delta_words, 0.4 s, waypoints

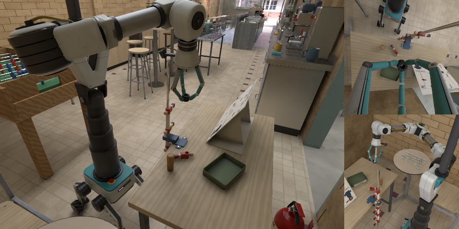R 59 314 678, 4 96 27, 71 -22 66, 24, tips 0 -18 198, 16 10 198, -16 9 199. Base. Camera 661, 1 50 86, 100 -2 0

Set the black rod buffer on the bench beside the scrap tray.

R right 20 down 159 near 54 tipnear 3 tipleft 2 close 15t500510497i480492493m522492492 B500500500
